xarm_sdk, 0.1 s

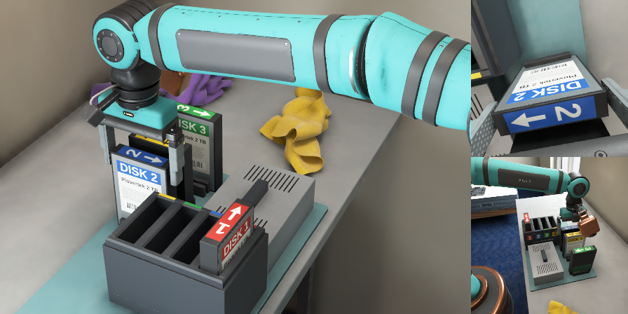R 651 -325 137, -1 0 -100, 92 -38 -1, 110. Camera 420 631 839, 7 -81 -58, -100 -9 0
arm.set_servo_cartesian([651.0, -324.9, 137.3, -179.7, 0.0, 67.5])
arm.set_gripper_position(850)

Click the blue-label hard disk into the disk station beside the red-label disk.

arm.set_servo_cartesian([651.1, -324.8, 134.8, -179.8, -0.1, 67.5])
arm.set_gripper_position(541)
